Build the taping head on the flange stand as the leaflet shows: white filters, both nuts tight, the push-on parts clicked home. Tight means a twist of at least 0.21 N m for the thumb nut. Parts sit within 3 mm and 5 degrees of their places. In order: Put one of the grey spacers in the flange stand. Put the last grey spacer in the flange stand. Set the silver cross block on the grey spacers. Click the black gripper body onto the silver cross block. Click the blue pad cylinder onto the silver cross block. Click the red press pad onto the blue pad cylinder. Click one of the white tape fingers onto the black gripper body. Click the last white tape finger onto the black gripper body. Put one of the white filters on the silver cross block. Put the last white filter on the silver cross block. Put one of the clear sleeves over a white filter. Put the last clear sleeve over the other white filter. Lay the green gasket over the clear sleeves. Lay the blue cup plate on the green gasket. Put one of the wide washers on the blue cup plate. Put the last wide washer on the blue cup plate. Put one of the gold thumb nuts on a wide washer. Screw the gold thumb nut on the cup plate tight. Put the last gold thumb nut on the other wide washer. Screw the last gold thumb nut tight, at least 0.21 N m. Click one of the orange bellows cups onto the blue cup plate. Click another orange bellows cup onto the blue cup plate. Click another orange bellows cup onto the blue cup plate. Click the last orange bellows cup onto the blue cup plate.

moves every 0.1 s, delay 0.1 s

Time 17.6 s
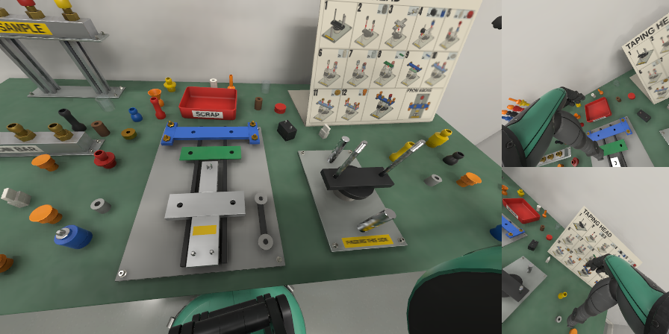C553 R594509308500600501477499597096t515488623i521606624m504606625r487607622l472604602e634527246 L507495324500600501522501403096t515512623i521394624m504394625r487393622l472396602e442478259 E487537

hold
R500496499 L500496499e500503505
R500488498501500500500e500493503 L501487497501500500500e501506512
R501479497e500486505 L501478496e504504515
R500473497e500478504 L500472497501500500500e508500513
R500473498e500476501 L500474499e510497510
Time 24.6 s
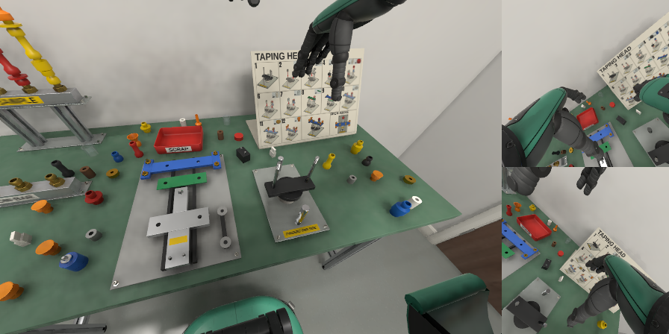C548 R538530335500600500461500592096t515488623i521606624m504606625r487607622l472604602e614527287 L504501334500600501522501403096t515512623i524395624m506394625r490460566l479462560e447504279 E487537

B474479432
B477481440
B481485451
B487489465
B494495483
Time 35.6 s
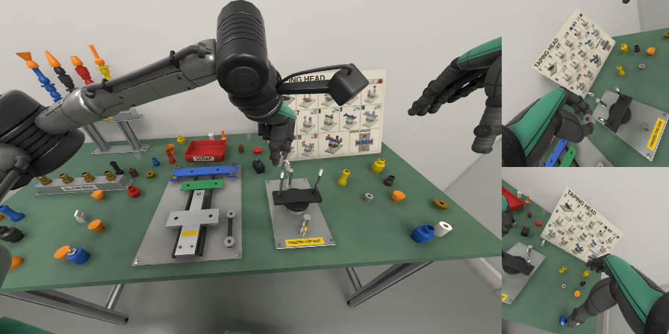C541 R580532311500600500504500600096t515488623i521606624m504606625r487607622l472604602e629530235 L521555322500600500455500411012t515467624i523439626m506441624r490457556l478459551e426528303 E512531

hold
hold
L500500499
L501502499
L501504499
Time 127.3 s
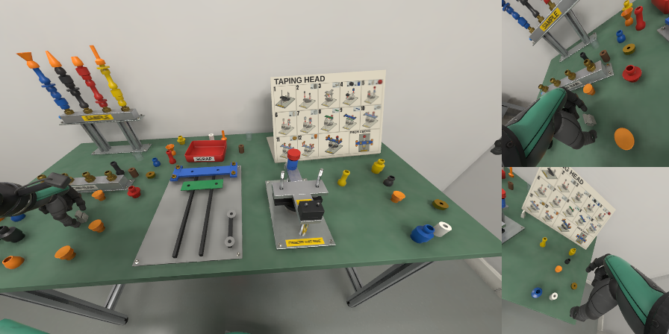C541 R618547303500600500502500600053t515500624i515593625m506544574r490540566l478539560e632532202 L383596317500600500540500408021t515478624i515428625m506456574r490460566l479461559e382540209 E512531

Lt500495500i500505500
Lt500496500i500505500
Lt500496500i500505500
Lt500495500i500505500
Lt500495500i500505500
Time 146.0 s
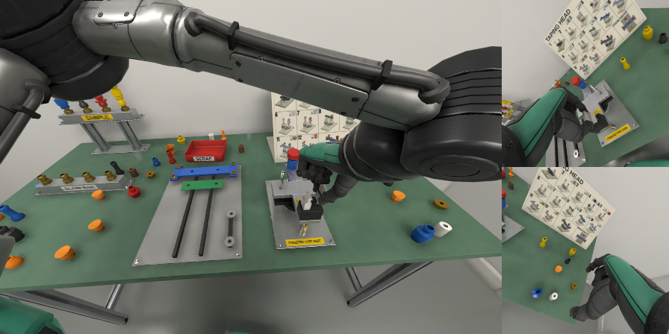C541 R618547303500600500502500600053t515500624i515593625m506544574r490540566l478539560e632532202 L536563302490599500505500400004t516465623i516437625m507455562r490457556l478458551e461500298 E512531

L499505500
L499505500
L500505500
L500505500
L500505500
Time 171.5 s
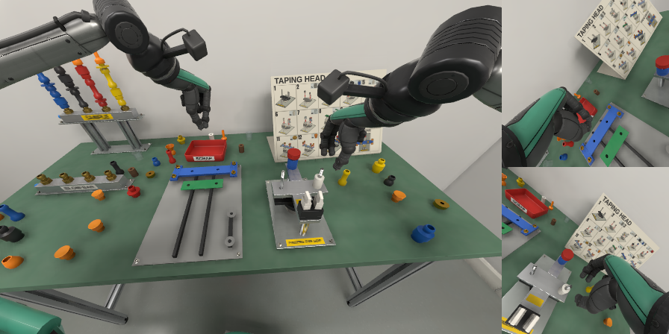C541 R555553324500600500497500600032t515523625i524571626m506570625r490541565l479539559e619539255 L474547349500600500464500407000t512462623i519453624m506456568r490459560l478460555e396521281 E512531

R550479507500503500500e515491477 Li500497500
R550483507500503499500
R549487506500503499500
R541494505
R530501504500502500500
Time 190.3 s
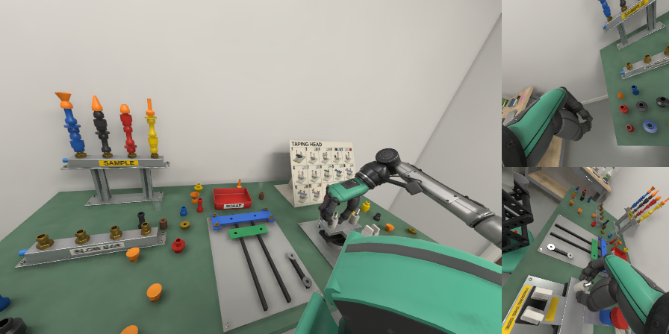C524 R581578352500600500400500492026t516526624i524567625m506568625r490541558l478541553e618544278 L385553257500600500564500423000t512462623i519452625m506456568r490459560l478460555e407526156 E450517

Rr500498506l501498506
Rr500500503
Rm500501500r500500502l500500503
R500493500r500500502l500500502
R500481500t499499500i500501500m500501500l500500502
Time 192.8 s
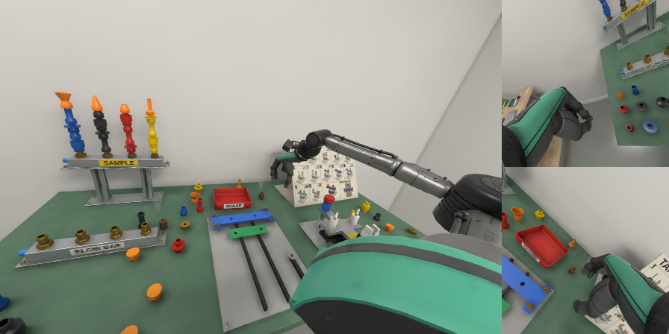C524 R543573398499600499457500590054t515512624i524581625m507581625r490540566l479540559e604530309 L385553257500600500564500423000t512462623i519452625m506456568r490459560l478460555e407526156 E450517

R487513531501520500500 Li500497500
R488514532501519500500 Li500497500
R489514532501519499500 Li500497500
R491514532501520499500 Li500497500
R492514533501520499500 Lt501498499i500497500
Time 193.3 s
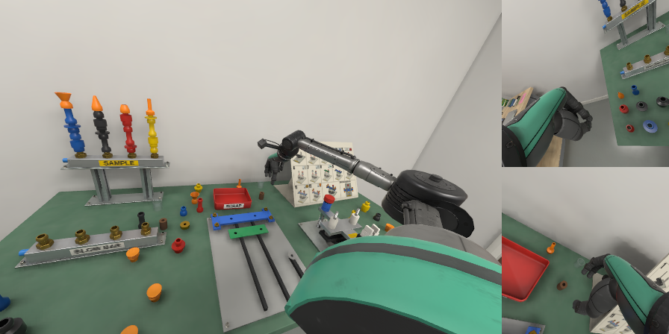C524 R536580416499600499495501600054t515512624i524581625m507581625r490540566l479540559e592538323 L385553257500600500564500423000t512462623i519452625m506456568r490459560l478460555e407526156 E450517

R492514533501520499500 Li500497500
R493514533501519499500 Li500497500
R494514533501519499500 Li500497500
R496515533501519499500e455514518 Li500497500
R497515531501519499500e452508516 Li500497500
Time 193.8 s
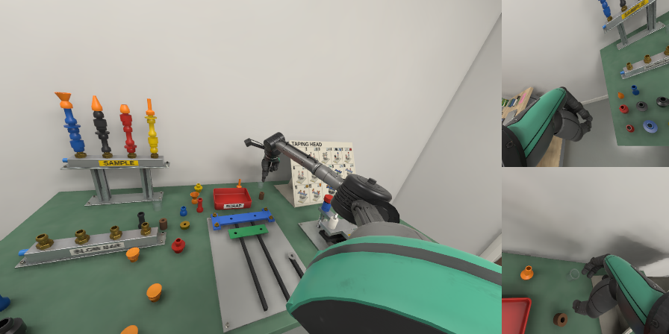C524 R533588432498600499525501597054t515512624i524581625m507581625r490540566l479540559e571548335 L385553257500600500564500423000t512462623i519452625m506456568r490459560l478460555e407526156 E450517

R498513525502516498500 Li500497500
R499512517501512498500 Li500497500
R501508510501507499500 Li500497500
Li500497500
R502500501501501499500 Lt501497499
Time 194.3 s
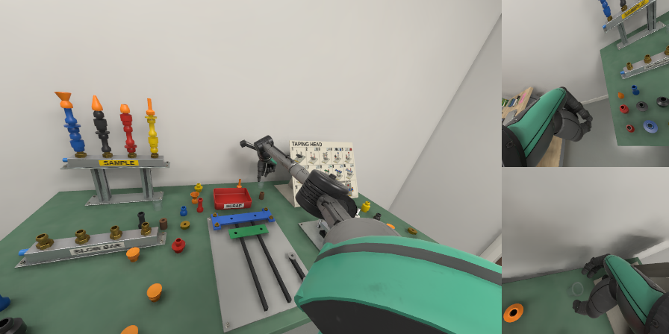C524 R532593440499600500543501590054t515512624i524581625m507581625r490540566l479540559e556550338 L385553257500600500564500423000t512462623i519452625m506456568r490459560l478460555e407526156 E450517

R501500500 Li500498500
hold
R500505499
R501512499 Li500497500
R502517499 Li500497500
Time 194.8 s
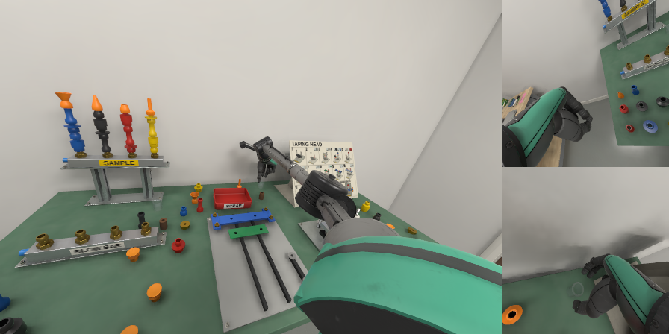C524 R532596440500600500543500590054t515512624i524581625m507581625r490540566l479540559e556551338 L385553257500600500564500423000t512462623i519452625m506456568r490459560l478460555e407526156 E450517

R502518500 Li500497500
R501513500 Li500497500
R500506500 Li500497500
Li500497500
Li500497500
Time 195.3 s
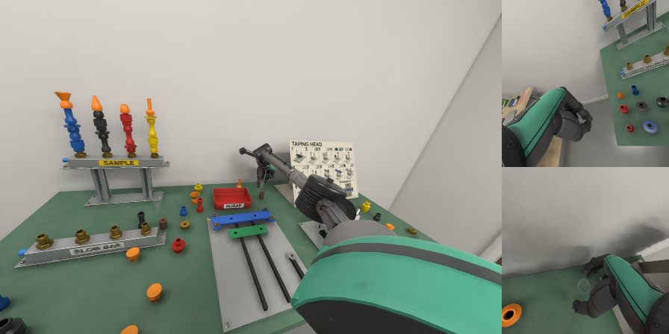C524 R533601440500600500543500590054t515512624i524581625m507581625r490540566l479540559e556553338 L385553257500600500564500423000t512462623i519452625m506456568r490459560l478460555e407526156 E450517

Rt500502500i500499500 Li500497500
Rt500508500i500494500m500494500 Li500497500
R502500500t500513500i500488500m500489500 Li500497500
Rt500512500i500488500m500488500 Li500497500
Rt500503500i500496500m500495500 Li500497500
Rt500504499i499499500m500498500r500500499 Li500497500
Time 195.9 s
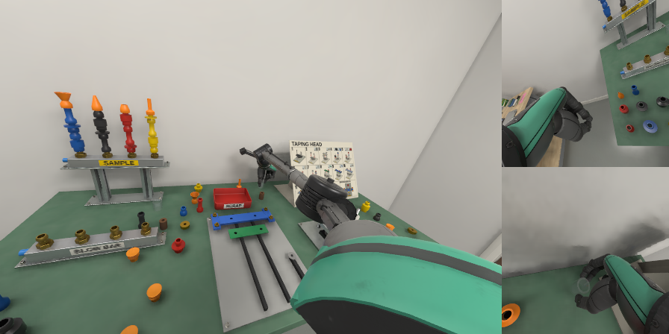C524 R533601440500600500543500590031t515524624i524570625m507570625r490540566l479540559e556553338 L385552257500600500564500423000t512462623i519452625m506456568r490459560l478460555e407526156 E450517

Rt501508498i499496499m500497499r500500497l500500498 Li500497500
Rt501511498i499494499m500495499l501500497 Li500497500
Rr500500497 Li500497500
Rt501508498i499493499m500497499r500500497l501501498 Li500497500
Rt501509498m500497499l500500498 Li500497500
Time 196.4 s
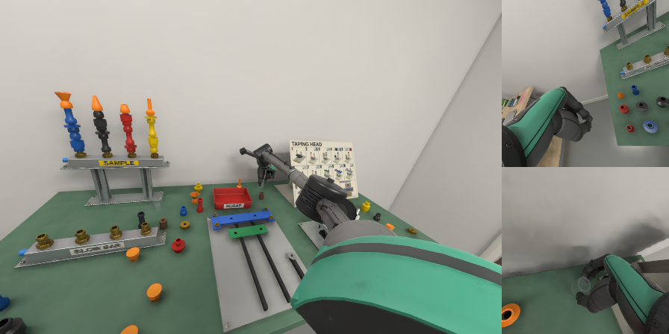C524 R533601440500600500543500590025t515528624i524569625m507567624r490540562l479540556e556553338 L385553257500600500564500423000t512462623i519452625m506456568r490459560l478460555e407526156 E450517

Ri499493499r500500497l500500498 Li500497500
Rl500500498 Li500497500
Rt501505499i500494499m500498500r500501497l500501498 Li500497500
Rl500501498 Li500497500
Rr500501498l500501498 Li500497500
R500493499500499500500t501506499i499495499r500501499 Li500497500
R500482497500497500500 Li500497500
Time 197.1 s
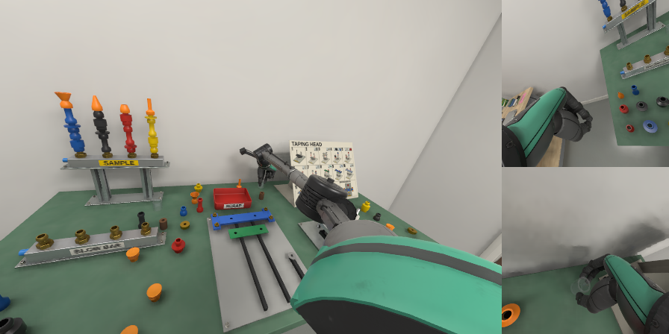C524 R533601440500600500543500590025t515527624i524569626m507567625r490541557l478541552e556552338 L385553257500600500564500423000t512462623i519452625m506456568r490459560l478460555e407526156 E450517

R500473489500491500500 Li500497500
R499469477500485501500r499501499 Li500497500
R501470466499482501500 Li500497500
R502473459499481500500t501509498i499494499 Li500497500
R504477456499480500500t501510498m499498499r500501499l500500499 Li500497500
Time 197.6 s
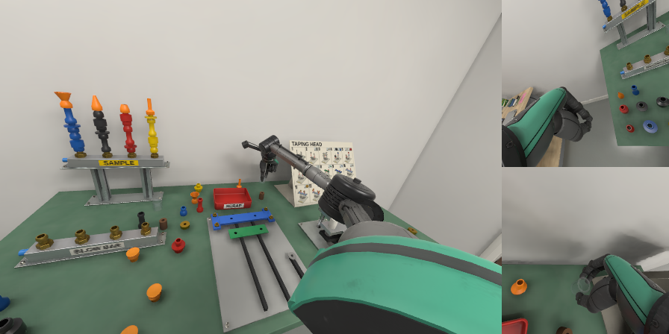C524 R533587429500600501522499597026t515527624i524569626m507567625r490542557l478541552e577546332 L385552257500600500564500423000t512462623i519452625m506456568r490459560l478460555e407526156 E450517

R506480455499479500500 Li500497500
R509481455498479501500t501511498i499492498m500496499 Li500497500
R511482456498480501500 Li500497500
R515483457498480501500e534477464 Li500497500
R517484457499480501500e531482462 Li500497500
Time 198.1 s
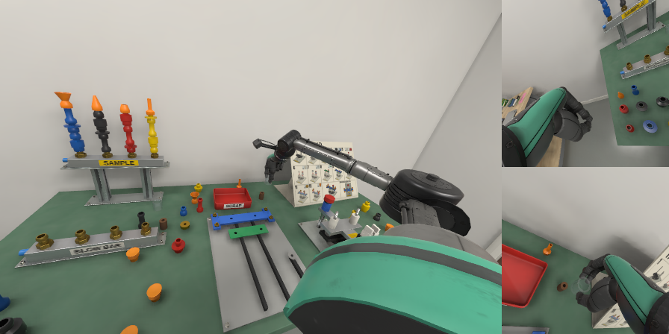C524 R538576404500600501482499598025t515528624i524568626m506566625r490543556l478541551e599532315 L385553257500600500564500423000t512462623i519452625m506456568r490459560l478460555e407526156 E450517

R521484458499480501500 Li500497500
R524485460498480500500 Li500497500
R527485462498480500500 Li500497500
R528486464499479501500 Li500497500
R531486466499479501500 Li500497500
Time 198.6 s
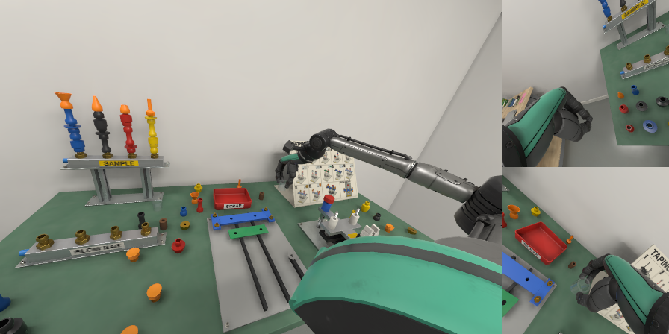C524 R551568384500600501449499586025t515527624i524568626m507566625r490543556l478541551e612527294 L385553257500600500564500423000t512462623i519452625m506456568r490459560l478460555e407526156 E450517

R534486468499480501500e514513467 Li500497500
R537487471499480501500 Li500497500
R539488474499480500500 Li500497500
R541489476499480500500t502511497 Li500497500
R543489479499479500500 Li500497500
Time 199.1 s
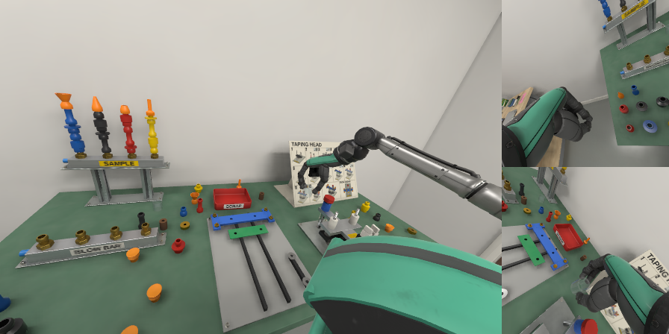C524 R568563370500600501424499565025t515527624i524568626m507566625r490543556l478541551e617534279 L385553257500600500564500423000t512462623i519452625m506456568r490459560l478460555e407527156 E450517

R545490482499479500500 Li500497500
R546491485499480500500 Li500497500
R546493488499480500500 Li500497500
R545495491499481500500 Li500497500
R539498494499484500500 Li500497500
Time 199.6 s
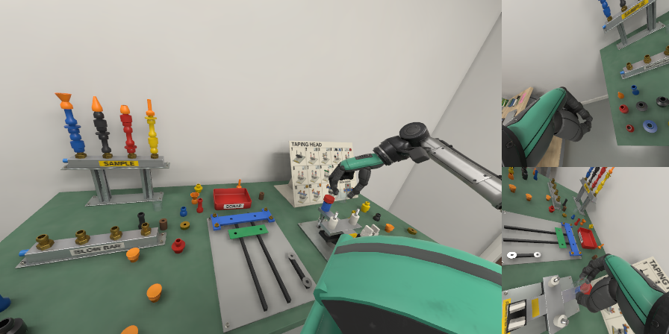C524 R591558361500600501406499534025t515528624i524568626m507566625r490543556l478541551e618538279 L385553257500600500564500423000t512462623i519452625m506456568r490459560l478460555e407527156 E450517

R530501497499487500500 Li500497500
R518502499499492500500 Li500497500
Li500497500
R501500500t502509498m500498499 Li500497500
R500500500500500499500t502508498i499494498 Li500497500
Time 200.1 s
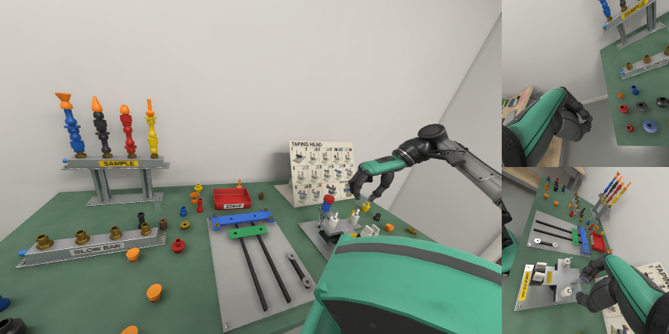C524 R602559360499600500402499519025t515528624i524568626m507566625r490543556l478541551e617537282 L385553257500600500564500423000t512462623i519452625m506456568r490459560l478460555e407526156 E450517

Li500497500
R501501500i499494499 Li500497500
R501503500m500499500 Li500497500
R501505500 Li500497500
R500505499 Li500497500
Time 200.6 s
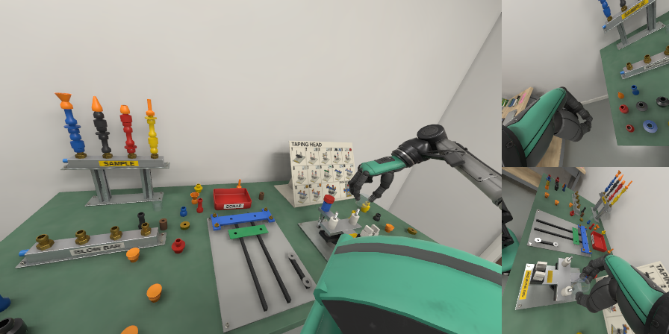C524 R602560360500600500402500519025t516527624i524569626m507566625r490543556l478541551e617538282 L385553257500600500564500423000t512462623i519452625m506456568r490459560l478460555e407526156 E450517

R500505499 Li500497500
R500505500 Li500497500
R500506500 Li500497500
R500506500 Li500497500
R500505500 Li500497500
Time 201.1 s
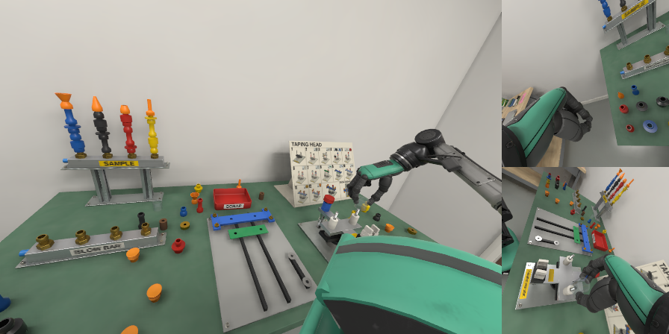C524 R602563360500600500402500519025t516527624i524569626m507567625r490543556l478541551e617539281 L385553257500600500564500423000t512462623i519452625m506456568r490459560l478460555e407526156 E450517

R500505500 Li500497500
R500505499 Li500497500
R500505499 Li500497500
R500505500 Li500497500
R500505500t500507498i499493498m500498499 Li500497500
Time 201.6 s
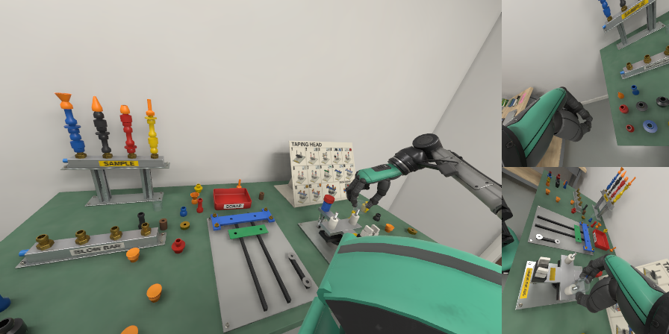C524 R602566360500600500402500519025t516527624i524569626m507567625r490543556l478541551e617540280 L385553257500600500564500423000t512462623i519452625m506456568r490459560l478460555e407526156 E450517

R500505500 Li500497500
R501505500 Li500497500
R501505500 Li500497500
R500505500 Li500497500
R500506500 Li500497500
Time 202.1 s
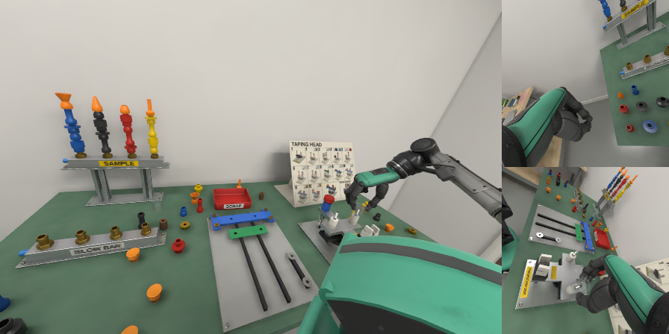C524 R602569360500600500402500519025t515527624i524568625m507566625r490543556l478541551e618541280 L385553257500600500564500423000t512462623i519452625m506456568r490459560l478460555e407526156 E450517

R500506500 Li500497500
R500505499 Li500497500
R500505499 Li500497500
R500499500t502510498 Li500497500
Rt503511498 Li500497500
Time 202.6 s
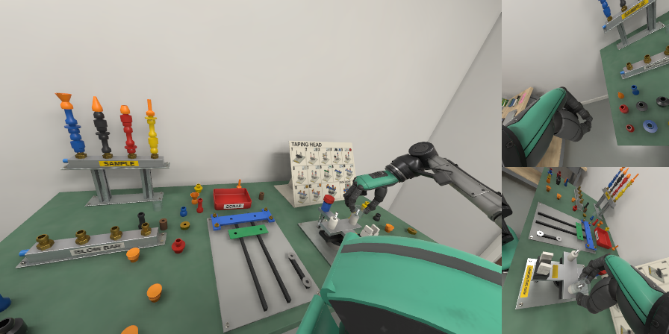C524 R602571360500600500402500519025t514526624i524567625m507566624r490543556l478541551e618541279 L385553257500600500564500423000t512462623i519452625m506456568r490459560l478460555e407527156 E450517

Rm500498500 Li500497500
Rt502510498 Li500497500
Li500497500
Li500497500
R500500500 Li500497500
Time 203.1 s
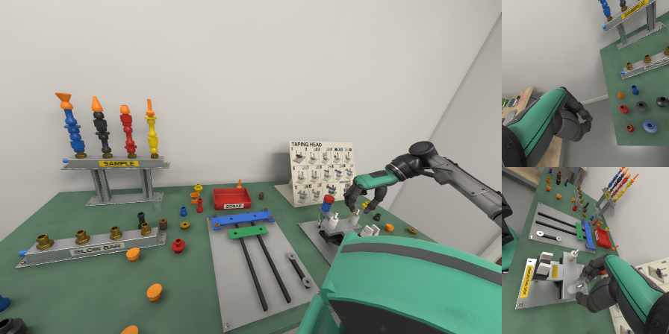C524 R602570360500600500402500519025t516527624i524568625m507567625r490543556l478541551e618541280 L385553257500600500564500423000t512462623i519452625m506456568r490459560l478460555e407526156 E450517

R500502500500499500500 Li500497500
R500503499 Li500497500
R500504499 Li500497500
R500505500 Li500497500
R500505500 Li500497500
R500505500 Li500497500
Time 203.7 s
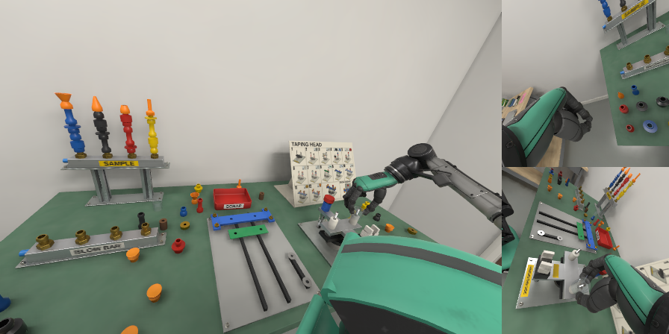C524 R602573360500600500402500518025t516527624i524568625m507567625r490543556l478541551e618542279 L385553257500600500564500423000t512462623i519452625m506456568r490459560l478460555e407526156 E450517

R500505500 Li500497500
R500505500 Li500497500
R500505500 Li500497500
R500505500 Li500497500
R500505500 Li500497500
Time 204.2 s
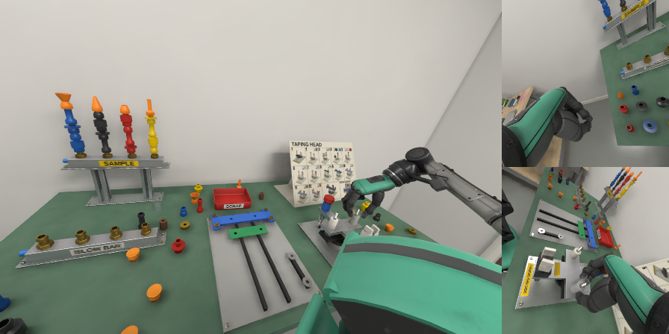C524 R602576360500600500402500518025t516527624i524568625m507567625r490543556l478541551e618543279 L385553257500600500564500423000t512462623i519452625m506456568r490459560l478460555e407526156 E450517

R500505500 Li500497500
R500505499 Li500497500
R500505499 Li500497500
R500505500 Li500497500
R500505500 Li500497500
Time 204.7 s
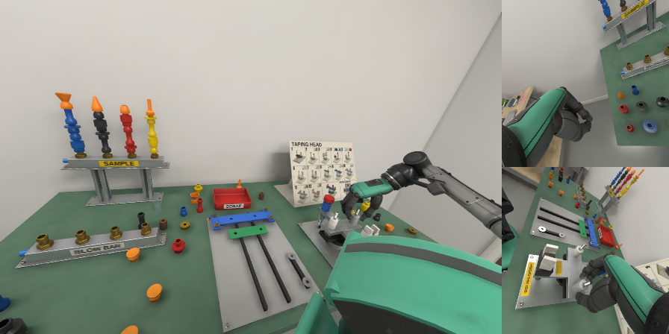C524 R602578360500600500402500518025t516527624i524568625m507567625r490543556l478541551e618544278 L385553257500600500564500423000t512462623i519452625m506456568r490459560l478460555e407526156 E450517

Li500497500
R500499500t500510498i499492499m500496499 Li500497500
Rt501511497m500496498 Li500497500
Li500497500
R501500500i498492498 Li500497500
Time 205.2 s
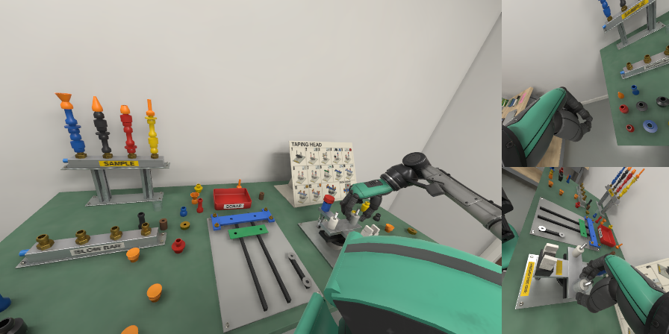C524 R602578360500600500402500518024t515528624i524568626m507566625r490543556l478541551e618544278 L385553257500600500564500423000t512462623i519452625m506456568r490459560l478460555e407527156 E450517

Li500497500
Li500497500
Rt501508498i499495498m500497499 Li500497500
Rt500502500i500498500m500499500 Li500497500
R500499500t500499500i500501500m500501500 Li500497500
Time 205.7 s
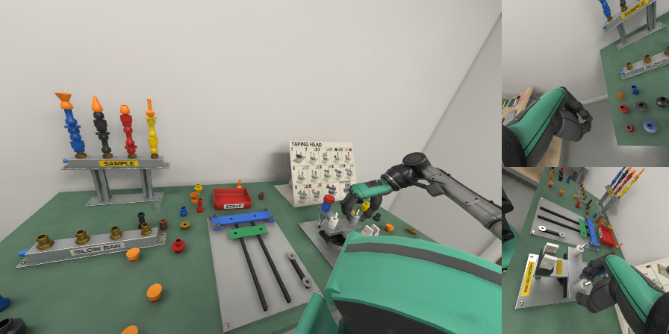C524 R602578360500600500402500518025t515527624i523568625m507566625r490543556l478541551e618544278 L385553257500600500564500423000t512462623i519452625m506456568r490459560l478460555e407526156 E450517

Rt500499500i500501500m500502500 Li500497500
R500500500t500498500i500502500m500502500 Li500497500
Rt500498500i500503500m500503500 Li500497500
Rt500494500i500506500m500506500r500499502l500499501 Li500497500
Rt500494500m500506500r500498504l500499503 Li500497500
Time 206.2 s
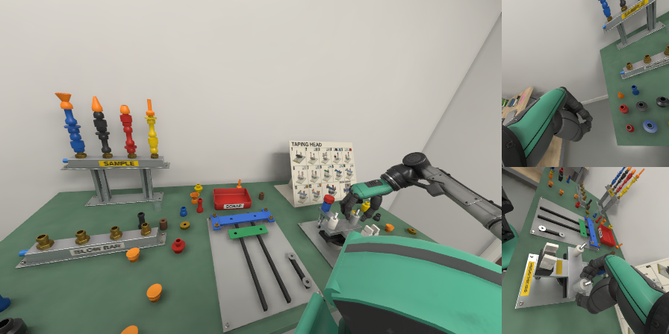C524 R602578360500600500402500518036t515522624i524574626m507572625r490542557l478541551e618544278 L385553257500600500564500423000t512462623i519452625m506456568r490459560l478460555e407526156 E450517

Rr500499503 Li500497500
Rr500499506l501499506 Li500497500
Rl501500504 Li500497500
R500497500r500500504 Li500497500
R500487500r500500502l500500502 Li500497500
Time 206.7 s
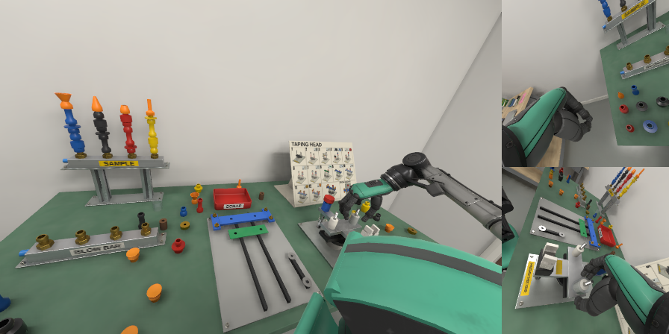C524 R602577360500600500402500518041t515519624i524576626m507575625r490541564l478540557e618543278 L385553257500600500564500423000t512462623i519452625m506456568r490459560l478460555e407526156 E450517

R498474499t500497500i500501500m500503500r500500502 Li500497500
R492463498500502500500 Li500497500
R483460497500505500500i500501500l501500501 Li500497500
R466470494500507500500r500499501 Li500497500
R452485492500509500500 Li500497500
